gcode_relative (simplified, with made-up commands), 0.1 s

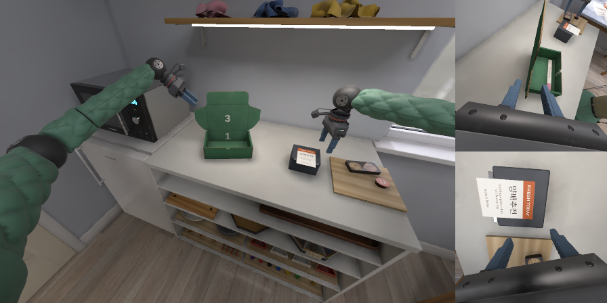R 747 -432 124, 0 0 -100, 100 -8 0, 75. L 946 162 239, 0 -71 -71, -100 0 0, 40. Base. Head 0 38. Camera 151 -2 560, 78 0 -62, 0 -100 0

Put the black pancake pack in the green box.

T1 G91 G1 X-4.7 Y-22.1 Z-0.3 A0.0 B0.0 C-0.4 S77.4
